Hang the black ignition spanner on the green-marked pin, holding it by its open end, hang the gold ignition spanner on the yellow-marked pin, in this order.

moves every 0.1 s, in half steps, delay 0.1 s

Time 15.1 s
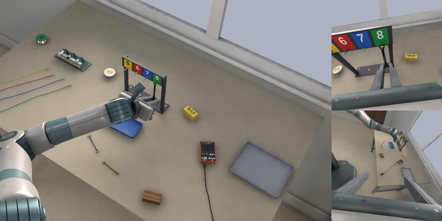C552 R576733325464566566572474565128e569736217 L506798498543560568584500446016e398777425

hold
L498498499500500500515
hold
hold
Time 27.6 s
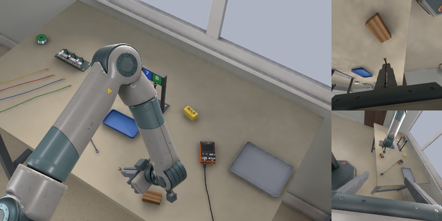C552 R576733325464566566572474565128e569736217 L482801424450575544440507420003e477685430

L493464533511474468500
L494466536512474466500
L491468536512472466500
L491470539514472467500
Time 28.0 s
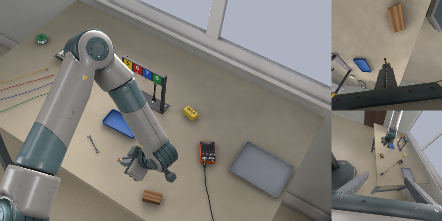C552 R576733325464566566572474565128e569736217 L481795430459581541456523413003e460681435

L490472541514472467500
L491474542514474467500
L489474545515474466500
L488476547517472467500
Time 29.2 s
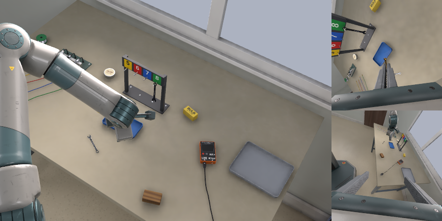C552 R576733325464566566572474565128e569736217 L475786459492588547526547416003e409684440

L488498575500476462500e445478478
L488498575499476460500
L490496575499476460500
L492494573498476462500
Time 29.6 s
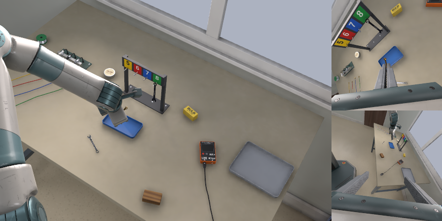C552 R576733325464566566572474565128e569736217 L473786473506588546549538421003e399680435

L493492572499476463500
L496492571499476463500
L496490571500476462500
L497490573500476462500
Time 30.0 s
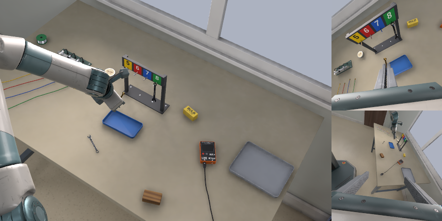C552 R576733325464566566572474565128e569736217 L472785487519586547567523430003e392680433

L500488572502476463500
L501488571504476464500
L506490562504480470500
L507492552503486477500
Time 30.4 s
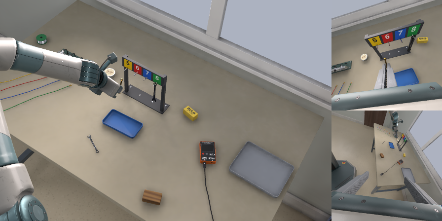C552 R576733325464566566572474565128e569736217 L472784500531580551580507441003e387684432

L507494539504490485500
L508496528502494491500
L506498515
hold
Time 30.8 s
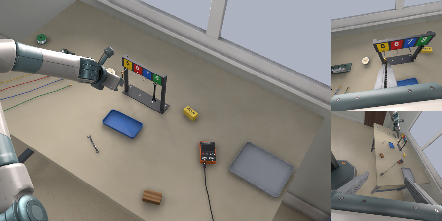C552 R576733325464566566572474565128e569736217 L474784507535576554584500445003e386688434

hold
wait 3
L500496500
L502496504
L504496508
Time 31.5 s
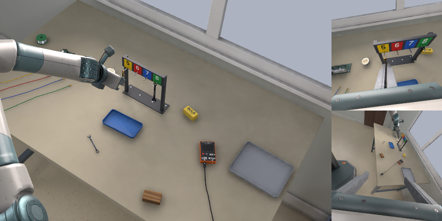C552 R576733325464566566572474565128e569736217 L475784508535576554584500446003e387689434

L507498511
L508500512
L508500512
L507500511
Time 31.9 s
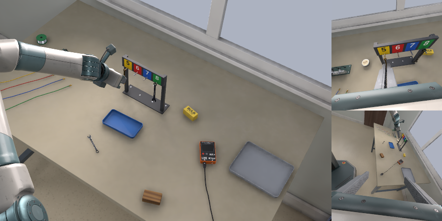C552 R576733325464566566572474565128e569736217 L476784510535576554584500446003e388690435

L505500507501500498500
hold
L500498500
hold
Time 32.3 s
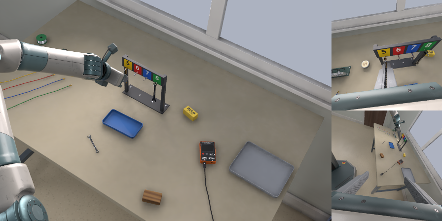C552 R576733325464566566572474565128e569736217 L477784511536576554584500445003e389691436

hold
L500498497500500500515
hold
hold
hold
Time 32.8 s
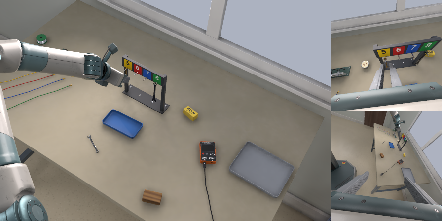C552 R576733325464566566572474565128e569736217 L477784512536576554584500446018e389692436

L497494495
L492490488
L483484476
L475474461
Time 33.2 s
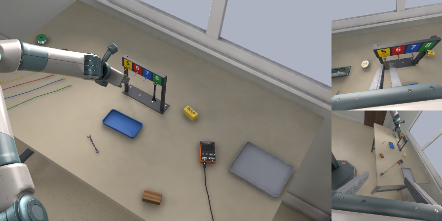C552 R576733325464566566572474565128e569736217 L477784511536576554584500446018e389691435

L468458451505500497540
L465436445511500493540
L466426447516500490530
L470428452516500490500e437478454
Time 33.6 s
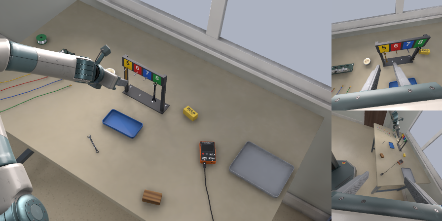C552 R576733325464566566572474565128e569736217 L472778504537574557584500446058e382685430

L476444463513500490500e452486464
L485460475509500495500
L491476485505500497500
hold
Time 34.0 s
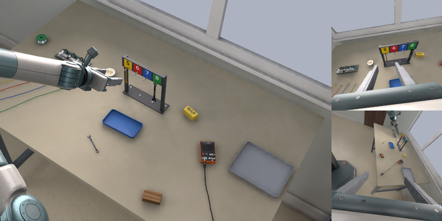C552 R576733325464566566572474565128e569736217 L467767497541566563584500446060e372682423

hold
L498496496
hold
hold
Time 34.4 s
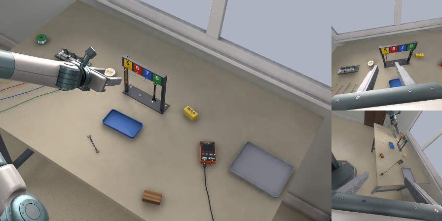C552 R576733325464566566572474565128e569736217 L467766496541565564584500446060e371681422

hold
hold
hold
hold
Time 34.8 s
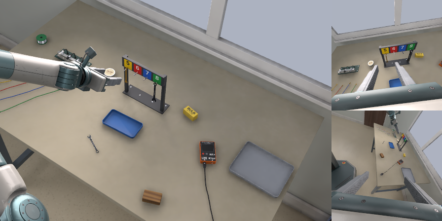C552 R576733325464566566572474565128e569736217 L467766496541565563584500446060e371681422

hold
hold
hold
hold
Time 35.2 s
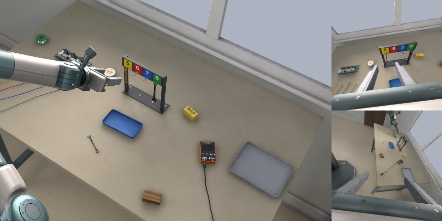C552 R576733325464566566572474565128e569736217 L467766496541565563584500446060e371681422

done
